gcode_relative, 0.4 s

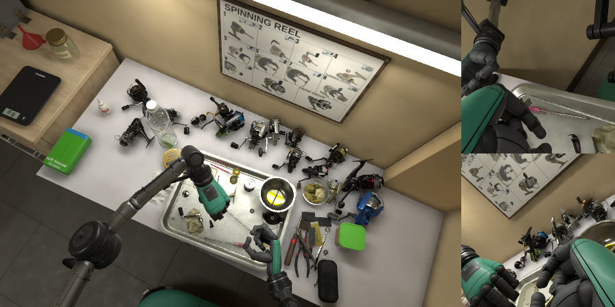R 508 -90 147, 21 97 -14, 98 -21 1, 0, tips 18 35 103, 19 56 104, 6 43 72, -10 40 65, -21 40 58. L 536 30 92, -14 -8 -99, 60 79 -15, 0, tips 15 -36 123, 16 -57 124, 6 -43 74, -10 -40 65, -22 -39 59. Base. Camera 399 -78 1039, 34 12 -93, 35 -94 0

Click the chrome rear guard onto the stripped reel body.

T1 G91 G1 X0.0 Y0.0 Z0.0 A0.0 B0.0 C0.0 S8.9
T1 M100 (thumb) -0.2 -4.9 2.5
T1 M100 (index) -0.9 5.9 2.8
T1 M100 (middle) 0.0 1.0 1.9
T1 M100 (ring) 0.0 0.3 1.9
T1 M100 (little) 0.2 -1.0 2.0
T2 G91 G1 X-14.1 Y-0.3 Z-0.9 A-3.0 B0.1 C-10.9 S6.5
